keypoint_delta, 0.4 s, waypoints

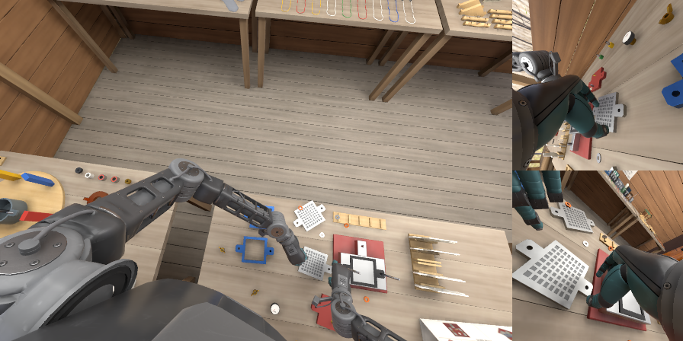R 321 871 -144, 15 99 -5, 36 0 93, 28, tips 15 16 124, 15 75 125, 6 43 74, -10 40 65. L 180 845 -67, 48 88 0, -26 15 95, 28, tips 15 -16 124, 15 -74 125, 7 -43 74, -10 -40 66. Base. Camera 924, 0 94 33, 100 0 0

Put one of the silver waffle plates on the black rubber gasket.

R500500500497501494501501503t500500500i500502500m500500501r500500500 L486531503549476466502485455t500499500i500496500m499500501r500500500 B500500500
